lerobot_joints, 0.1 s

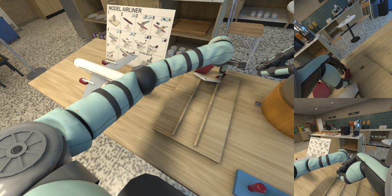R joints 92 75 -56 126 96 -51 104, 466 -40 277, -13 73 -67, 98 18 0, 0, tips 11 34 103, 18 40 105, 3 41 105. L joints 83 20 -50 51 63 -73 70, 716 16 39, 0 -17 -98, -100 0 0, 22, tips 12 -22 105, 18 -56 106, 3 -56 105. Torso joints 183. Base. Head 32 42. Camera 170 43 473, 48 39 -78, 52 -85 -11
{"right_j1.pos": 92.3, "right_j2.pos": 74.8, "right_j3.pos": -56.2, "right_j4.pos": 126.4, "right_j5.pos": 96.4, "right_j6.pos": -51.5, "right_j7.pos": 103.8, "right_grip.pos": 0, "right_thumb_x.pos": 11.2, "right_thumb_y.pos": 33.5, "right_thumb_z.pos": 103.1, "right_index_x.pos": 18.3, "right_index_y.pos": 39.6, "right_index_z.pos": 104.6, "right_middle_x.pos": 3.2, "right_middle_y.pos": 40.6, "right_middle_z.pos": 104.5, "left_j1.pos": 83.1, "left_j2.pos": 19.6, "left_j3.pos": -50.0, "left_j4.pos": 51.0, "left_j5.pos": 62.9, "left_j6.pos": -72.5, "left_j7.pos": 69.9, "left_grip.pos": 27, "left_thumb_x.pos": 12.4, "left_thumb_y.pos": -21.9, "left_thumb_z.pos": 104.8, "left_index_x.pos": 17.8, "left_index_y.pos": -56.3, "left_index_z.pos": 105.6, "left_middle_x.pos": 3.4, "left_middle_y.pos": -56.5, "left_middle_z.pos": 105.4, "t1.pos": 182.5, "forward.pos": 0.0, "left.pos": 0.0, "turn_left.pos": 0.0, "pan.pos": 32.0, "tilt.pos": 42.0}

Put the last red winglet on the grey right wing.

{"right_j1.pos": 92.3, "right_j2.pos": 74.8, "right_j3.pos": -56.2, "right_j4.pos": 126.3, "right_j5.pos": 96.4, "right_j6.pos": -51.4, "right_j7.pos": 103.7, "right_grip.pos": 0, "right_thumb_x.pos": 11.5, "right_thumb_y.pos": 35.8, "right_thumb_z.pos": 102.4, "right_index_x.pos": 18.9, "right_index_y.pos": 41.1, "right_index_z.pos": 104.8, "right_middle_x.pos": 3.9, "right_middle_y.pos": 40.4, "right_middle_z.pos": 104.5, "left_j1.pos": 82.7, "left_j2.pos": 19.1, "left_j3.pos": -50.2, "left_j4.pos": 50.3, "left_j5.pos": 62.2, "left_j6.pos": -71.5, "left_j7.pos": 69.7, "left_grip.pos": 27, "left_thumb_x.pos": 12.4, "left_thumb_y.pos": -22.7, "left_thumb_z.pos": 104.6, "left_index_x.pos": 18.0, "left_index_y.pos": -55.8, "left_index_z.pos": 104.8, "left_middle_x.pos": 3.4, "left_middle_y.pos": -56.5, "left_middle_z.pos": 105.4, "t1.pos": 182.5, "forward.pos": 0.0, "left.pos": 0.0, "turn_left.pos": 0.0, "pan.pos": 31.8, "tilt.pos": 42.0}
